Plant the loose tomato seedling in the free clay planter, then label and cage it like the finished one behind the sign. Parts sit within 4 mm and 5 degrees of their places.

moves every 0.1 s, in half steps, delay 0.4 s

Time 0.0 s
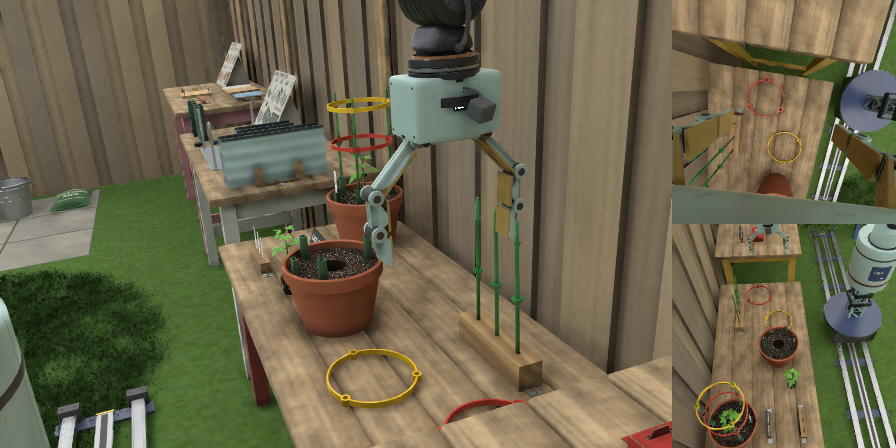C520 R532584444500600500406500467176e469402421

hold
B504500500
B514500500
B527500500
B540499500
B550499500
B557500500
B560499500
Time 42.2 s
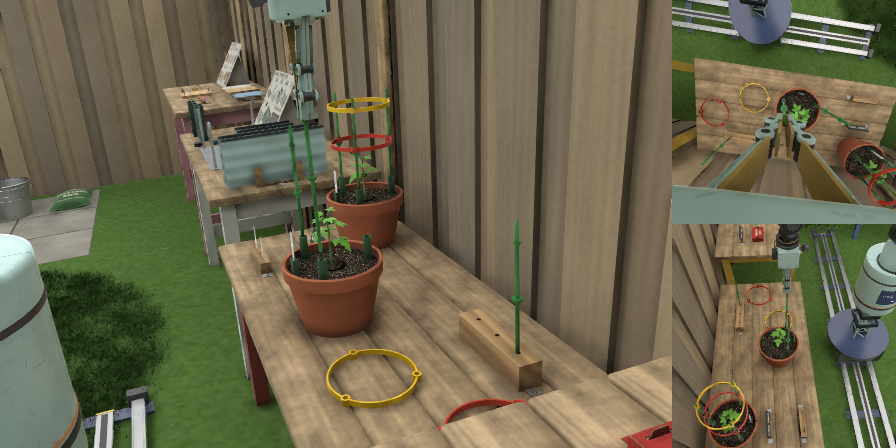C520 R482547540500600500468500595006e415384483

R500504500
hold
hold
R500522500
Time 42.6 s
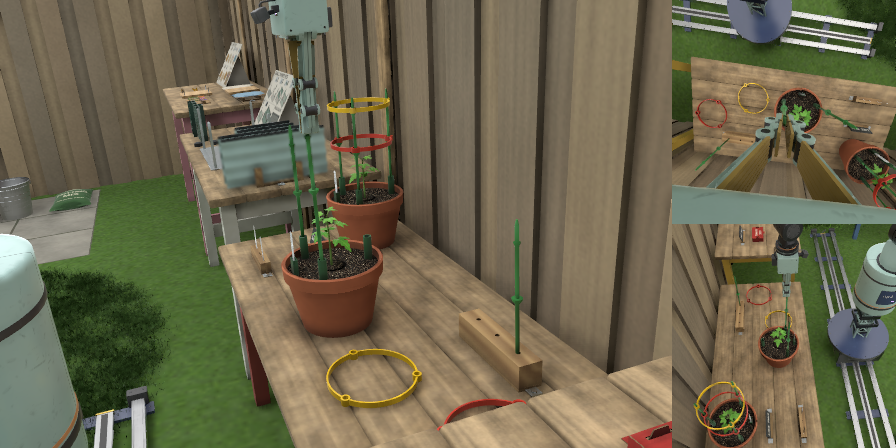C520 R482554540500600500468500595006e418386486

R502542501
R506552502
R504544501
R502526501
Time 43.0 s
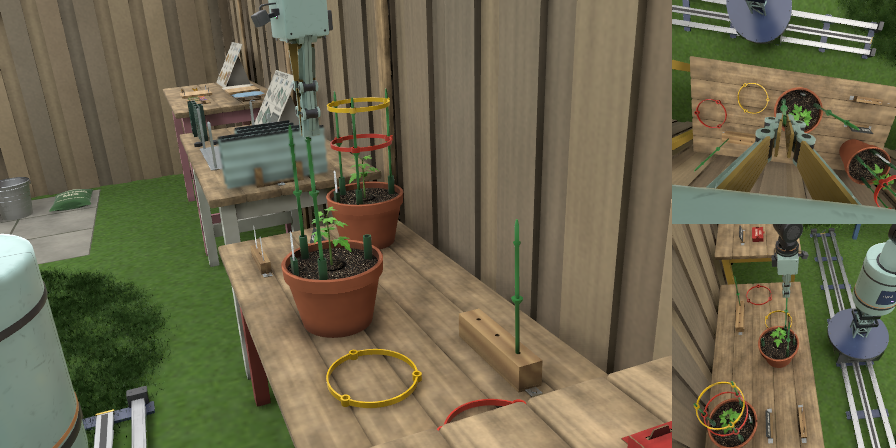C520 R482554540500600500468500595006e418386486

R500510500500500500510
R500500500500500500506
R500500500
hold
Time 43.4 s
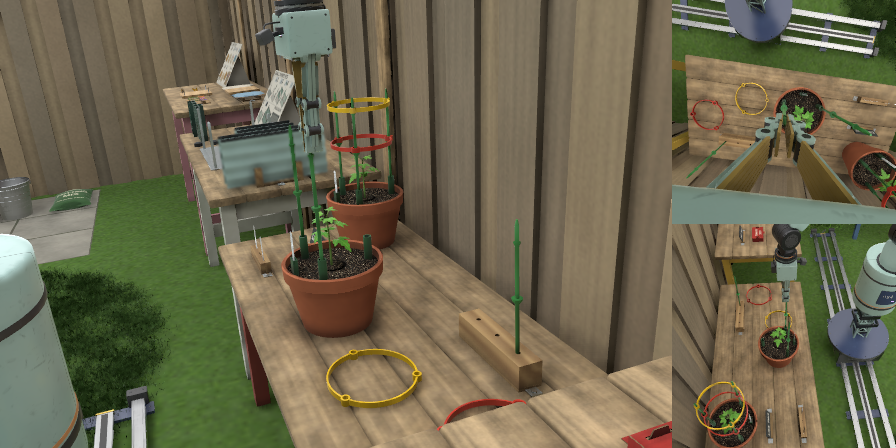C520 R483563540500600500468500595006e423390490

hold
hold
hold
R500470500
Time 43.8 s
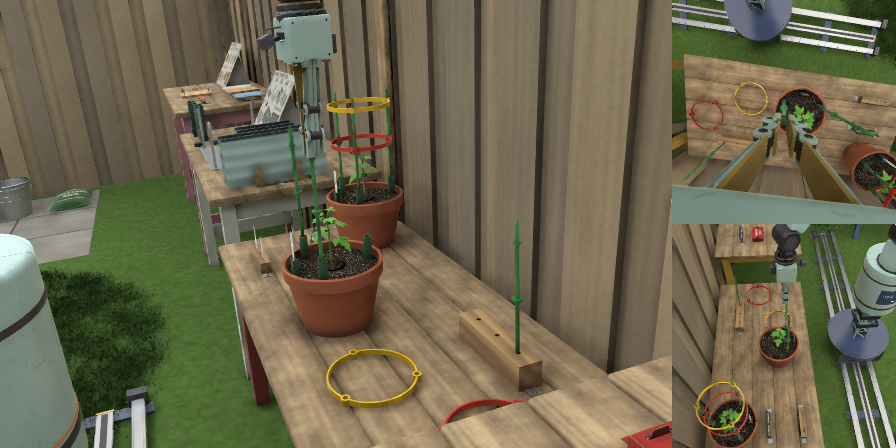C520 R483565540500600500468500595013e424391490

R502438501
R503412497
R512412495500500500503
R536426481
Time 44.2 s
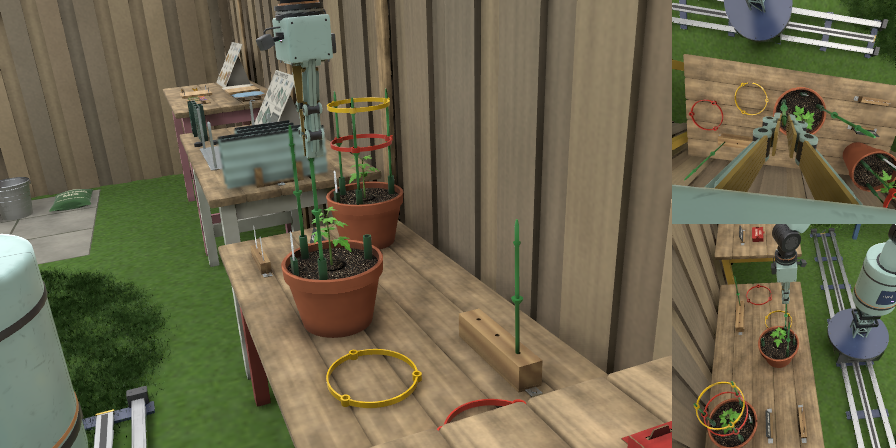C520 R483565540500600500468500595013e424391490

R565446465499500502504
R590476455
R596496451
R598516449
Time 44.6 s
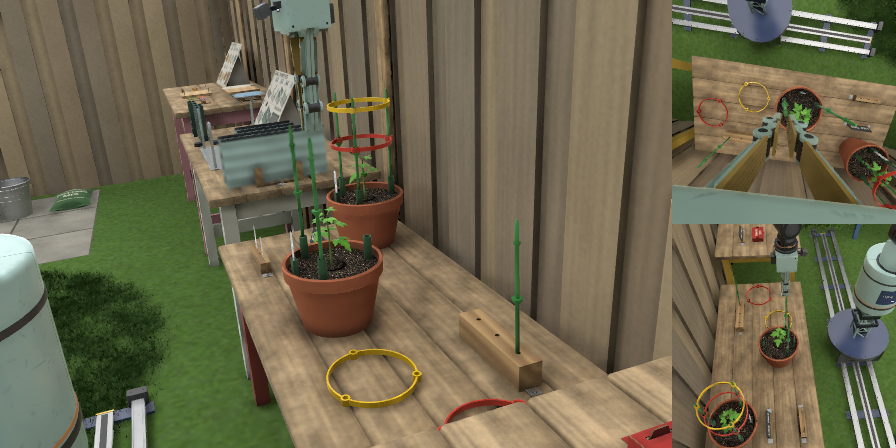C520 R484549540500600500468500595013e416385483

R598530449
R596538451
R595544453499500496503
R593550452
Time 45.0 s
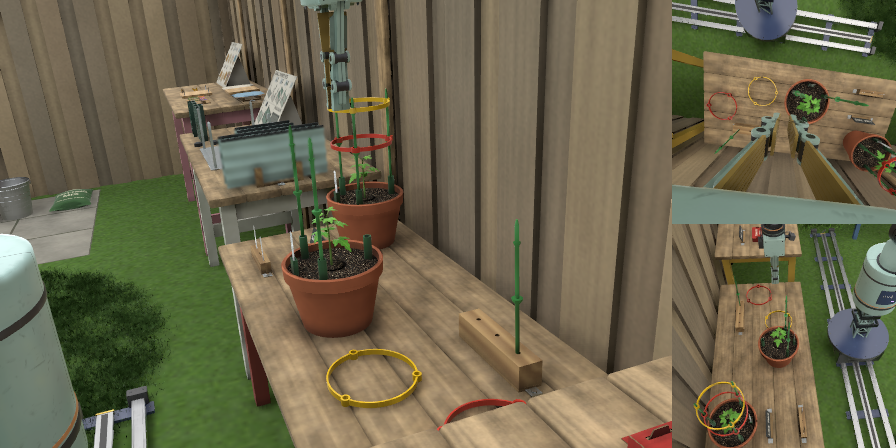C520 R500541531499600501468499595017e423386478

R589554451
R589556453
R586558454
R586562454
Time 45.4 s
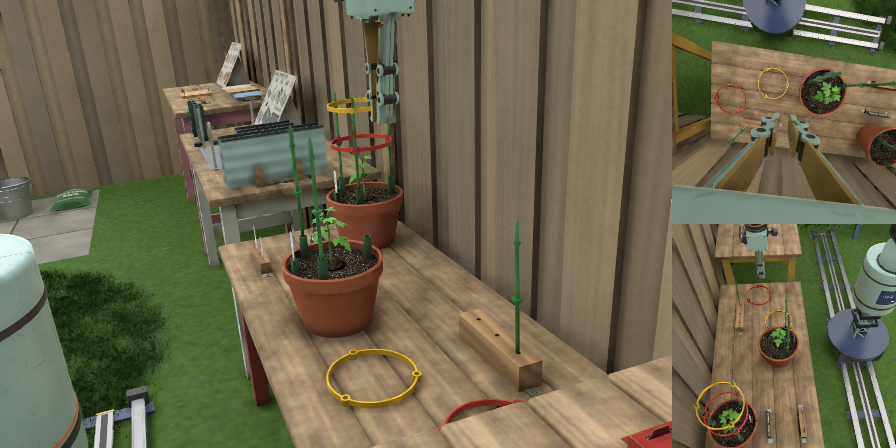C520 R520548521498600501468499595018e438393476

R584562454499500496503
R584562454
R583564453499502496504
R584564454
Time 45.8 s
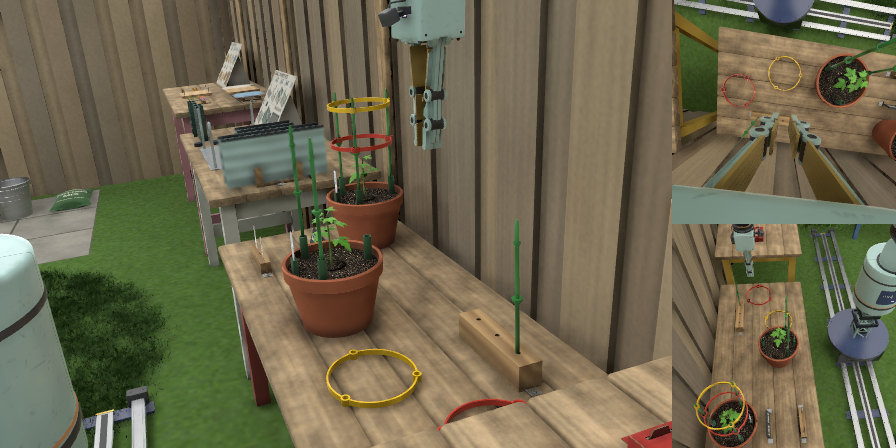C520 R538559512498600501468499595020e453404474

R583562453499500496500
R573554459
R559544466
R534526480
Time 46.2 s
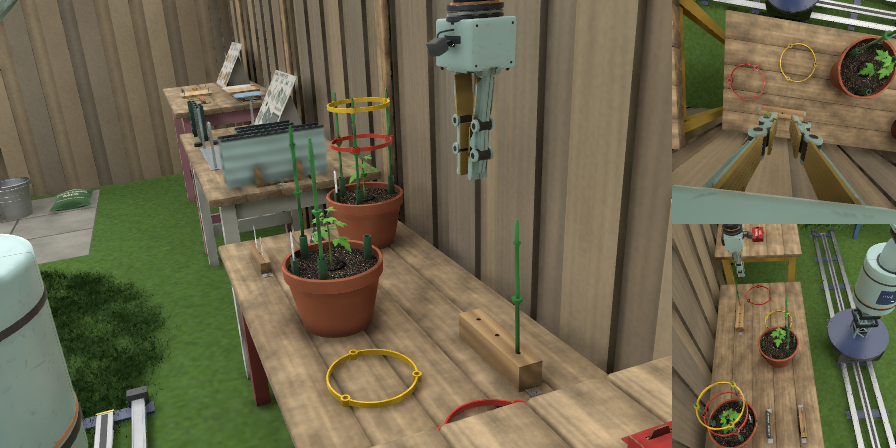C520 R556572502498600500468499595024e468417471

R512510493499500496503
hold
hold
hold
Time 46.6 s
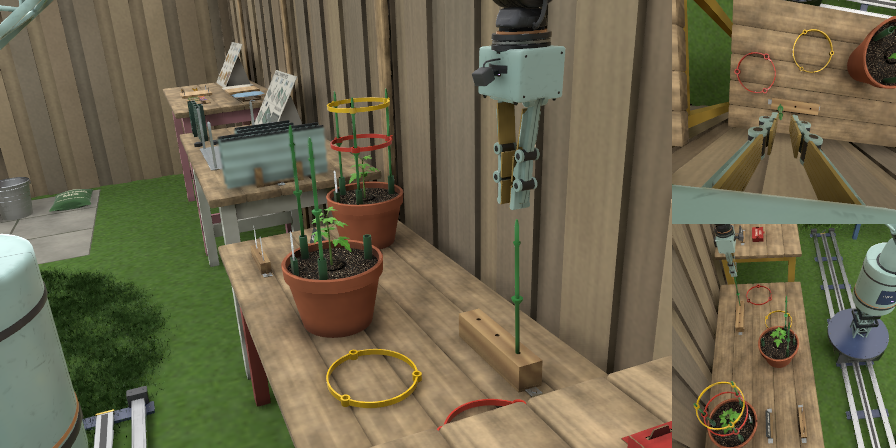C520 R571583494498600500468499595024e480429467

R500502500
hold
hold
hold
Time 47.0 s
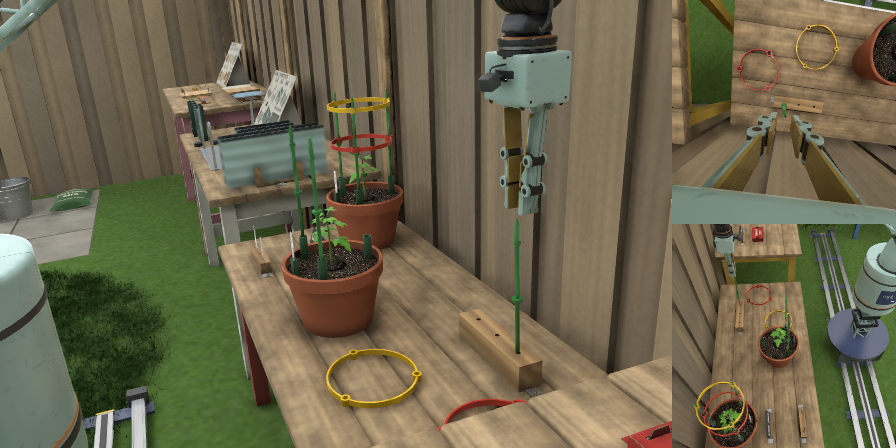C520 R572584493499600500468500595027e481430467

R500516500
R500534500
R500548500
R500546500
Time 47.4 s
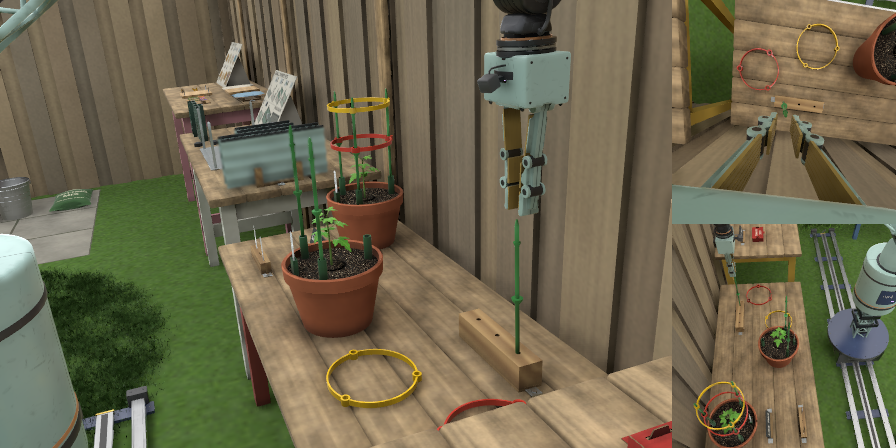C520 R572585493500600500468500595027e481430467

R500542500
R500536500
R502520501
R502508501
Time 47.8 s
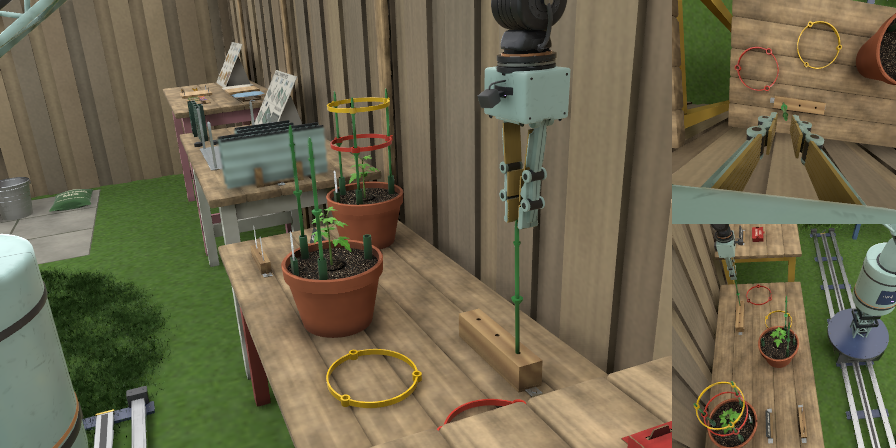C520 R572592493499600500468500595027e483433468

hold
R498500499501500498473
hold
hold
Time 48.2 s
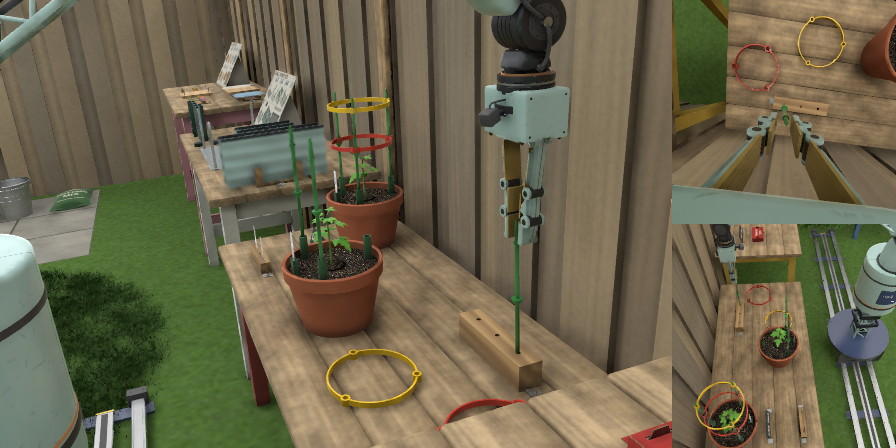C520 R573598493499600500468500595027e486437468

hold
R500500500
hold
hold
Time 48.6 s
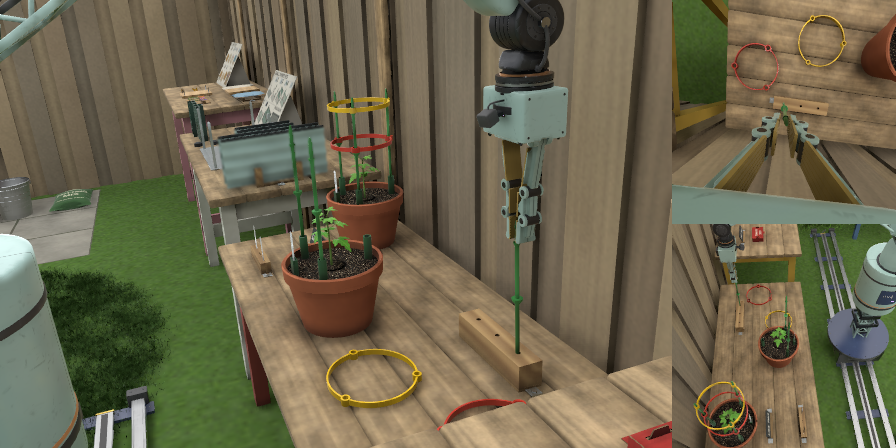C520 R572598493500600500468500595009e485437468

hold
R500470500
R500440500
R500414500
R499412504
R484412512
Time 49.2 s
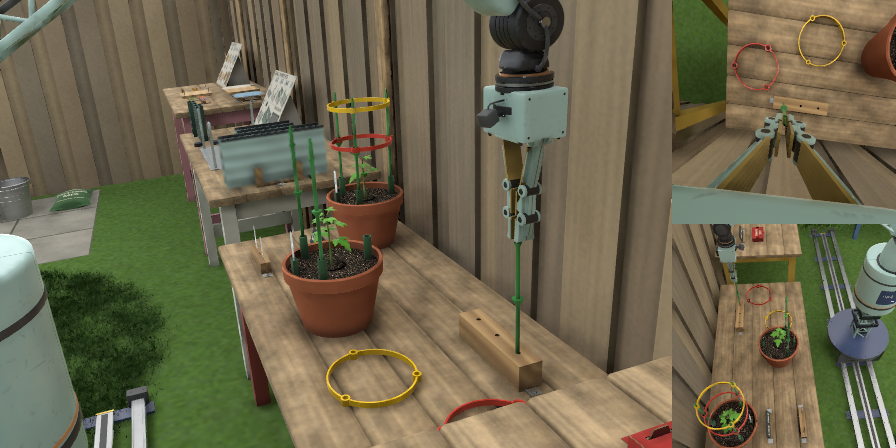C520 R572598493500600500468500595006e485437468

R468414527
R453422544
R442430555
R436438564
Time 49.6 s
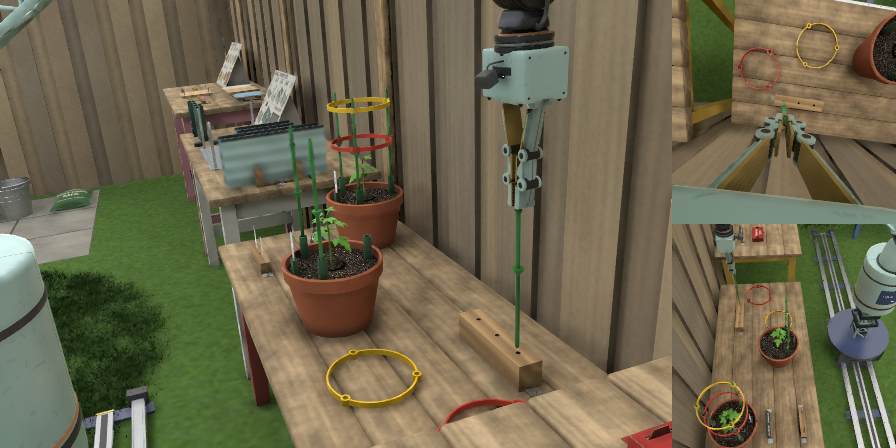C520 R572580493501600500468500595006e480428467

R434444570
R435450574
R435456576
R434460578
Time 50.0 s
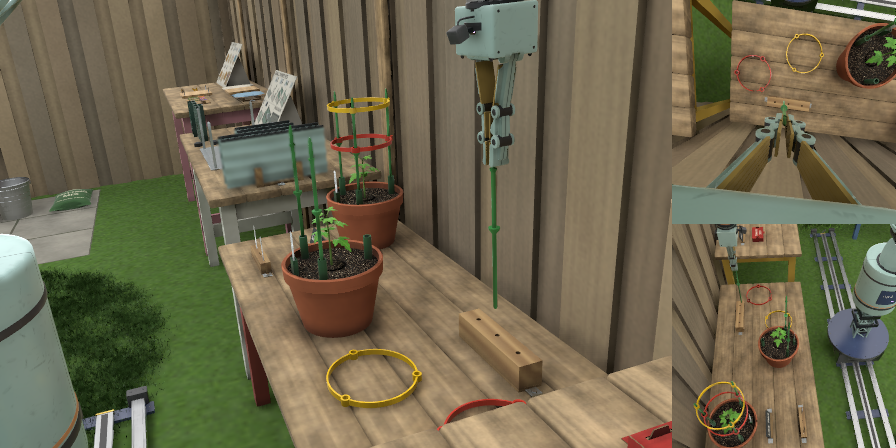C520 R562564503502600500468500595006e468416470

R434464580
R431468581
R433472584
R432474586
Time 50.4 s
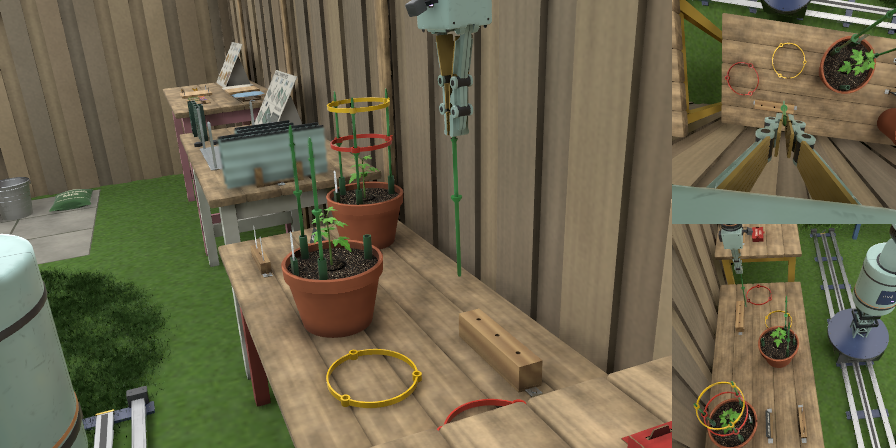C520 R548554518502600500468501595006e456407476

R432480586
R432486586
R432490586
R430494585
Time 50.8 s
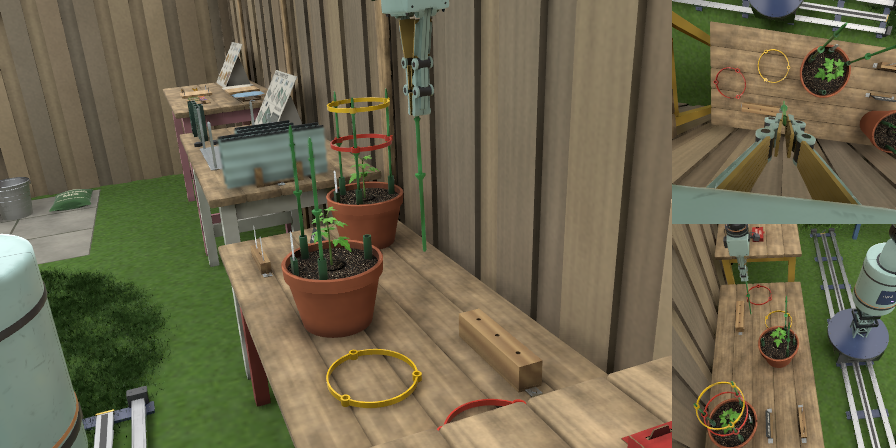C520 R533547536501600499468501595006e446402484

R431498583
R439504573
R454508558
R475506531
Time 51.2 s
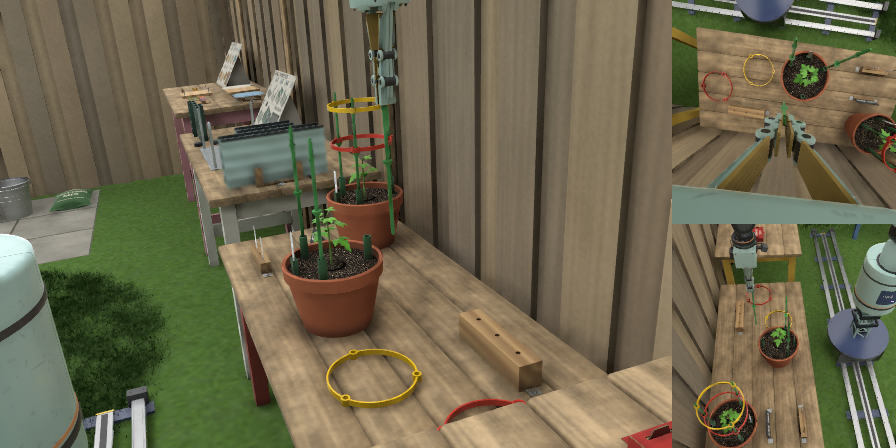C520 R519544554501600499468501595006e437400492

hold
R501500498
hold
hold
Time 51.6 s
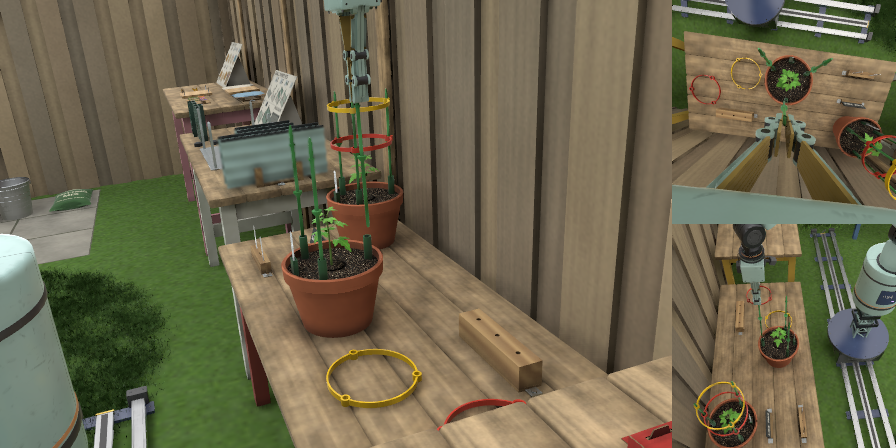C520 R507545568501600499468501595006e431400500

hold
hold
R502512501
R504524501
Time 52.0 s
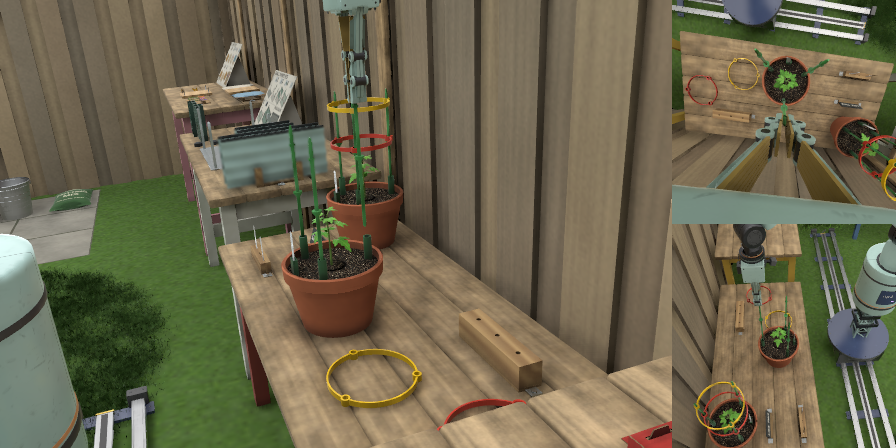C520 R507545568500600500468500595006e431400500

R504532501
R502530501
R502528501
R502528501
R500518500
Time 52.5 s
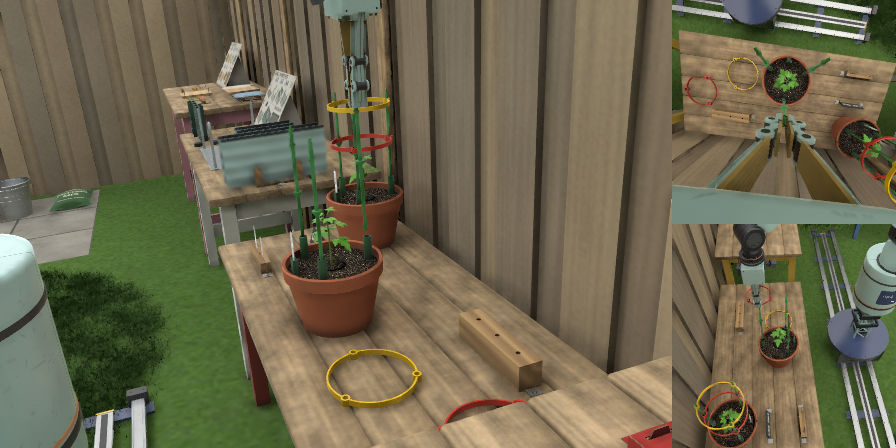C520 R507548568500600500468500595006e432401501

hold
hold
hold
hold
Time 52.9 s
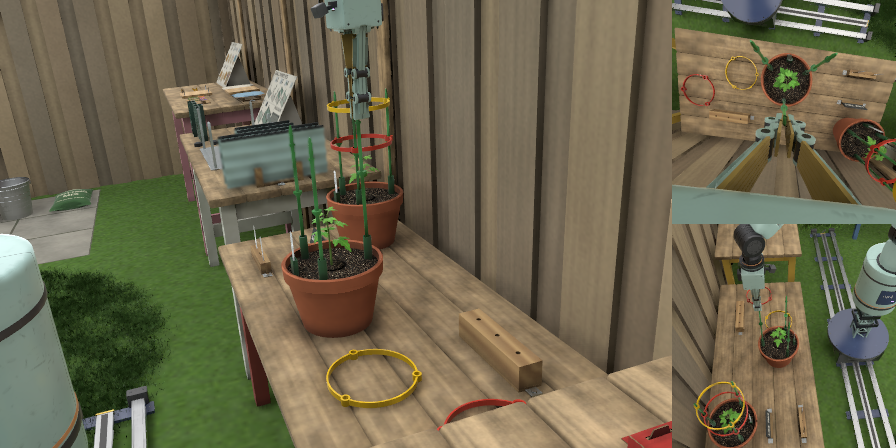C520 R508554568500600500468500595006e434403503

R500522500
R502542501
R504554501
R502542501
R500526500
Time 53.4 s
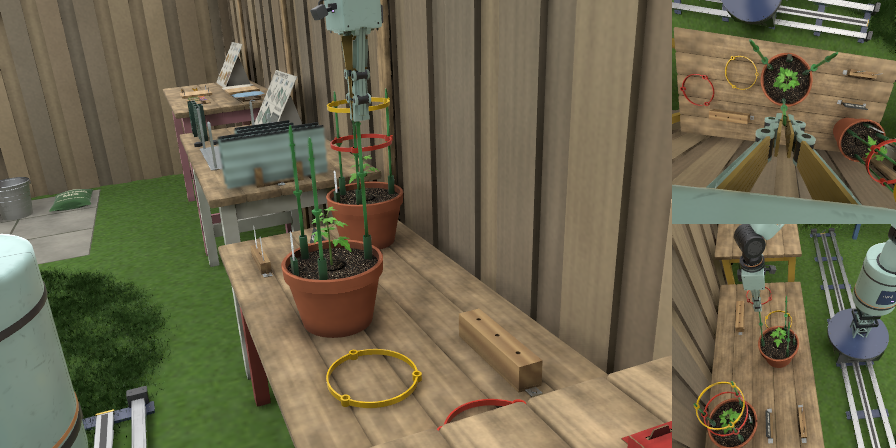C520 R508554568500600500468500595006e434404503

R500508500500500500510
R500500500500500500506
hold
hold
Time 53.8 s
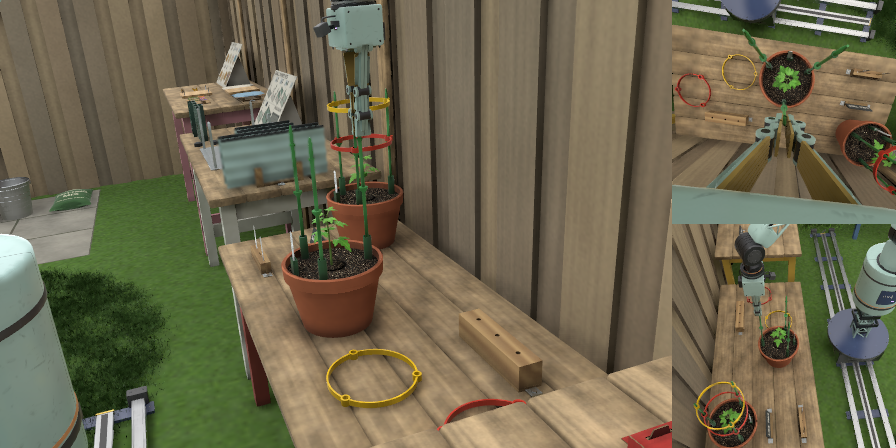C520 R508564569500600500468500595006e438408506

hold
hold
hold
R500470500
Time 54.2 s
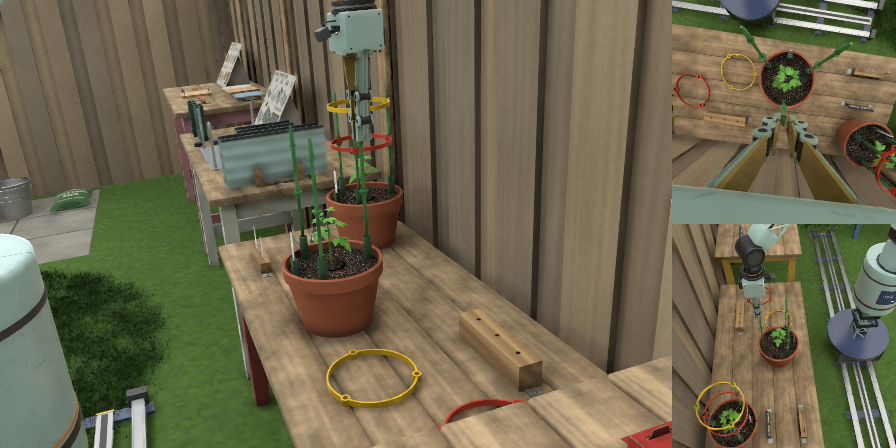C520 R508565569500600500468500595013e438408506

R500438500
R501414498
R504418491500500500503
R513436466
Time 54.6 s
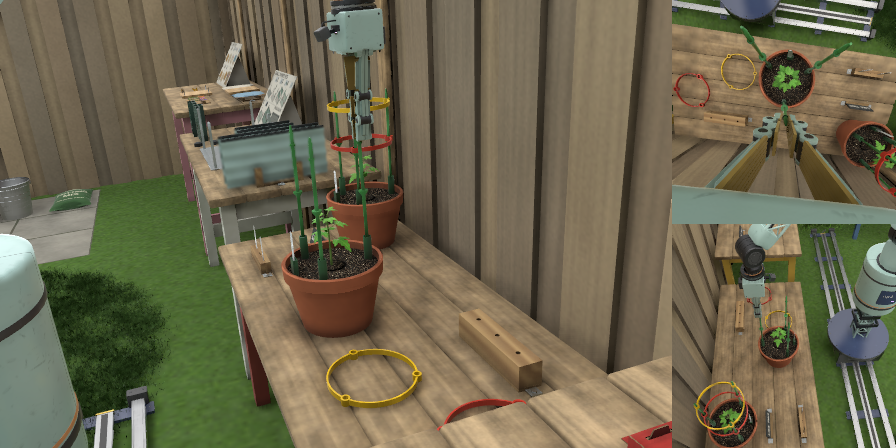C520 R508564569500600500468500595013e438408506

R523456438499498502504
R534494418
R535526408
R534552410
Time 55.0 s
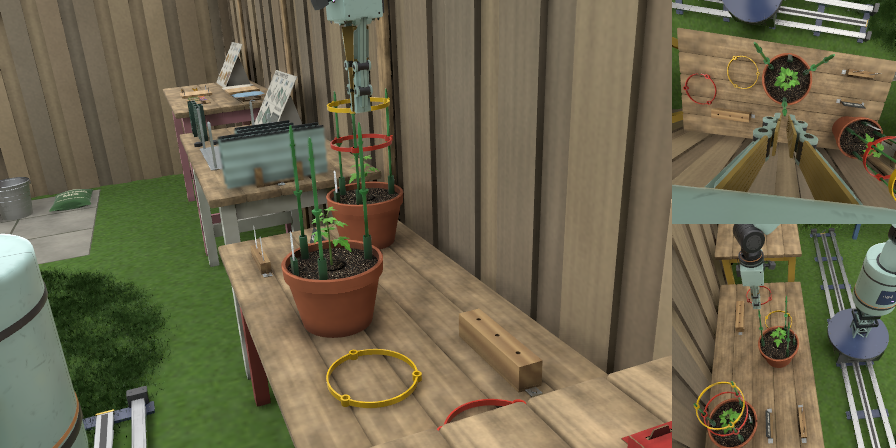C520 R509547567501600500468500595013e433402501

R533562414
R531570421
R528576425496498499503
R527580429497498497503
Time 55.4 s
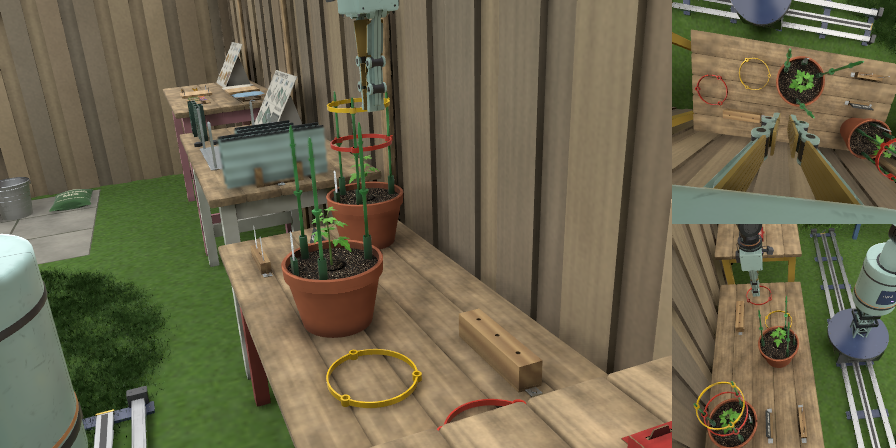C520 R515548550499600501467499594017e435398492

R527582430499498498500
R525584430
R526584434
R523586436
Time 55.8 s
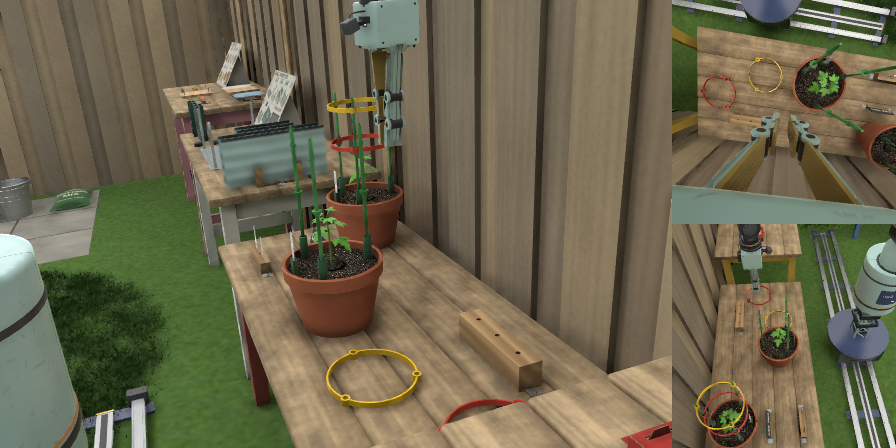C520 R522563533499600500466499594017e444402487

R525586438499498498500
R525588438
R523588438
R522590440
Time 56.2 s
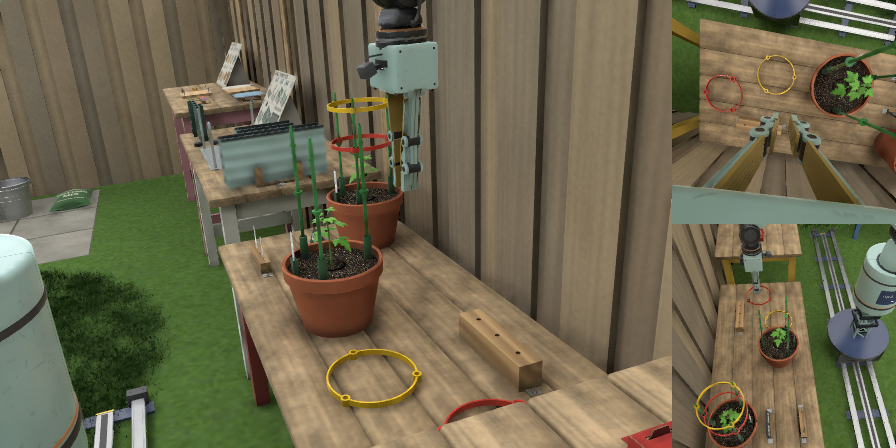C520 R527581519499600501466499594020e455409483

R522592442499500498503
R523590442499498498500
R523590442
R522590442
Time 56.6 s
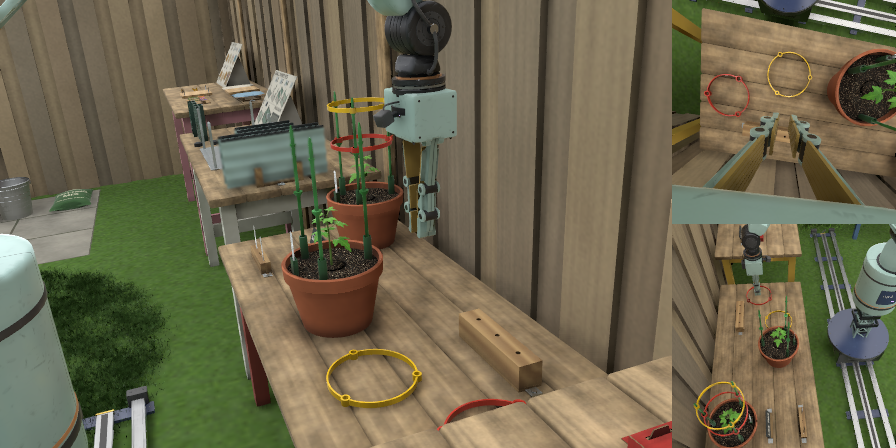C520 R532600506499600501465499594020e467418479

R521592443
R521592443
R521592443499498498500
R521592443499498498503
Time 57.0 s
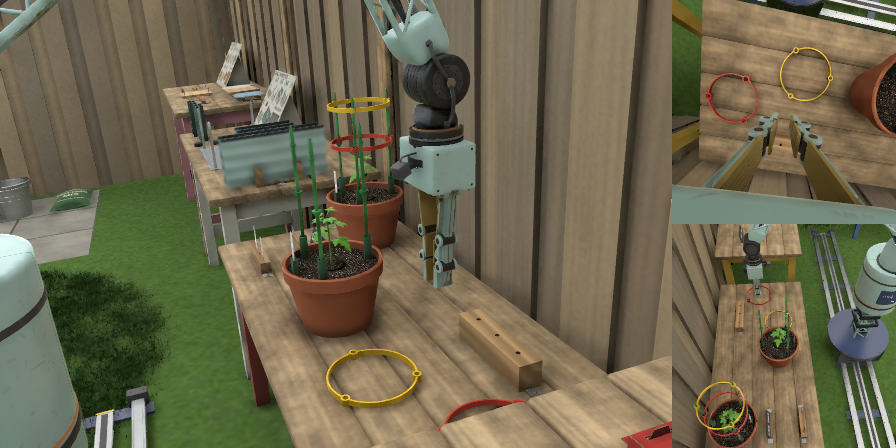C520 R537619493499600500464499593023e479431475

R522590446
R519580451
R514564462
R508536477
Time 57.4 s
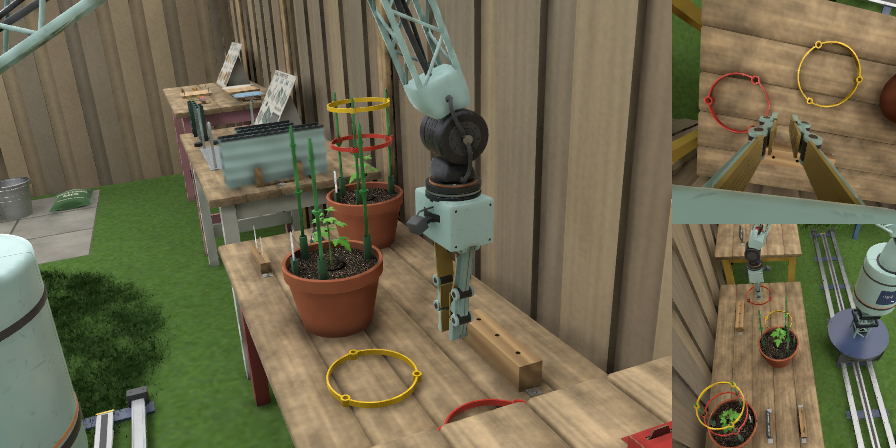C520 R541639481498600500463499593023e491446469

hold
hold
R499498502
hold
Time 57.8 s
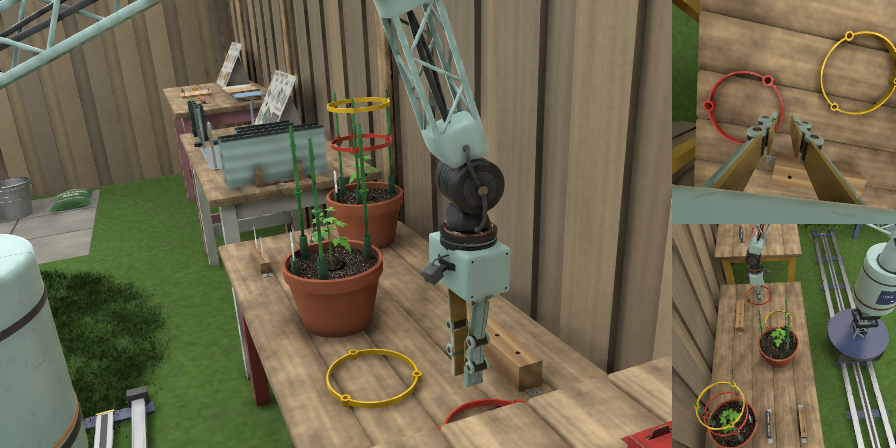C520 R545655472498600500463499593026e500460463

hold
R502518501
R501538502500498500500
R499550502
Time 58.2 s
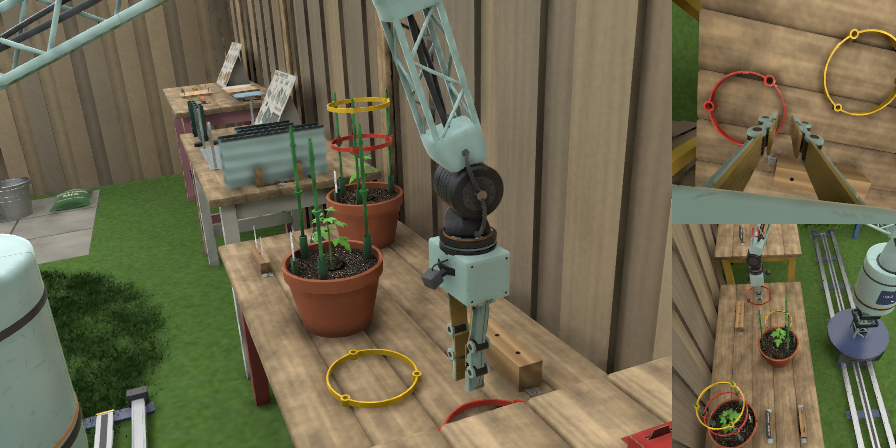C520 R545655472500600500463500593026e500461462

R498546501
R500540500
R500538500
R500522500
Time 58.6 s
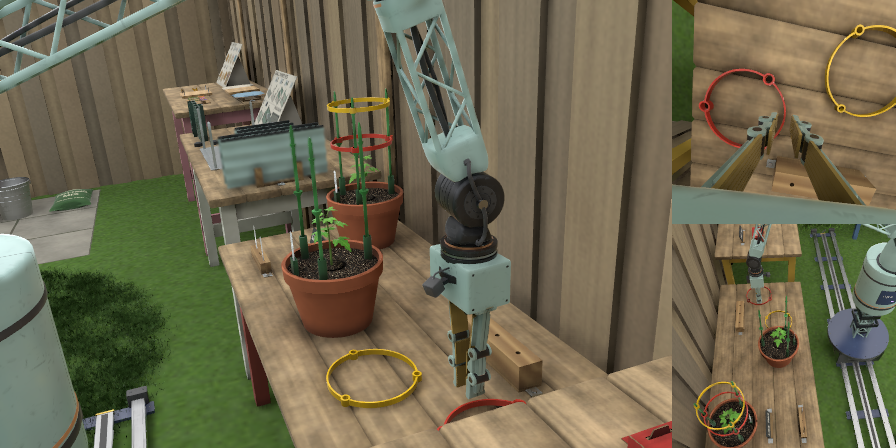C520 R545660472499600500462500593026e502465463

hold
hold
R500500500501500498474
hold
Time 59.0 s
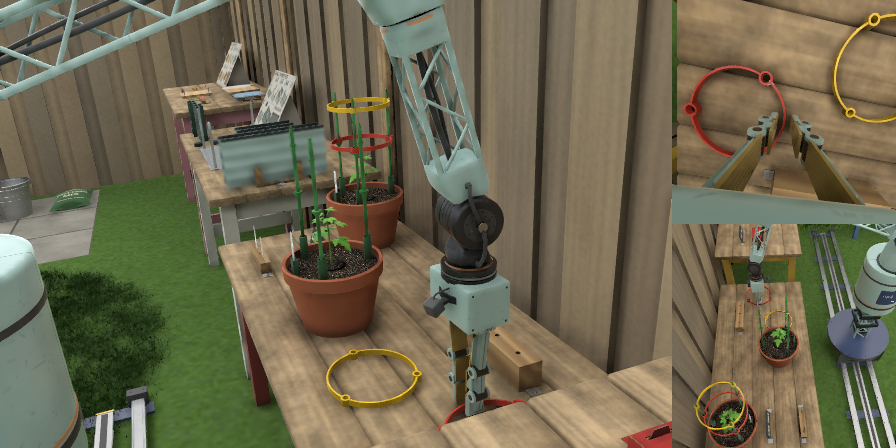C520 R545669472499600500462500593026e505473464

R500500500500500500500
hold
hold
hold
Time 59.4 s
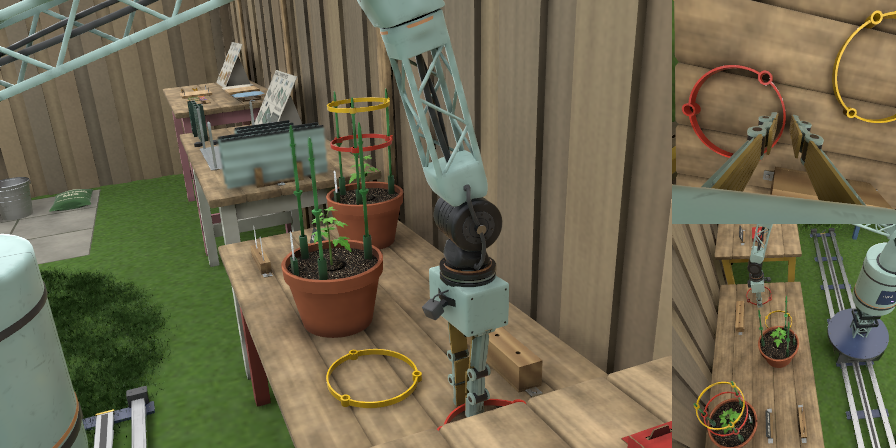C520 R545669472500600500462500593026e505473464

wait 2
R500470500
R499438502500502500500
R496408509500504500500
R491402518499508502500
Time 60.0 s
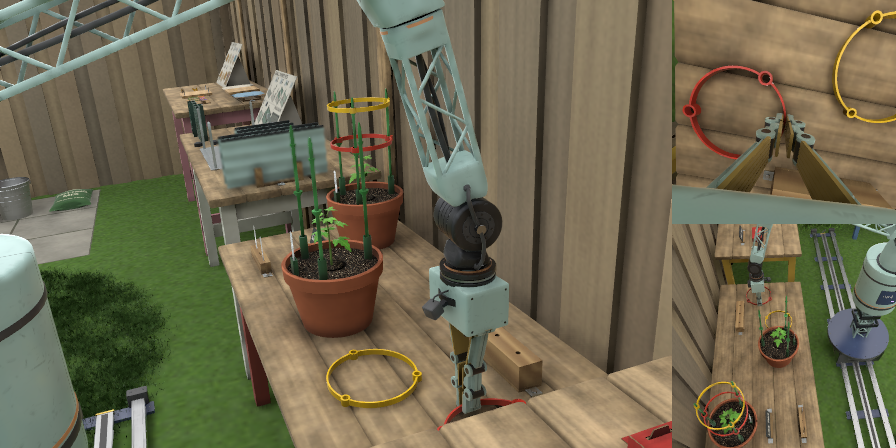C520 R545669472500600500462500593005e505473464

R486396529499510504500
R484396537499510504500
R482402545499510504500
R479402548499510504500
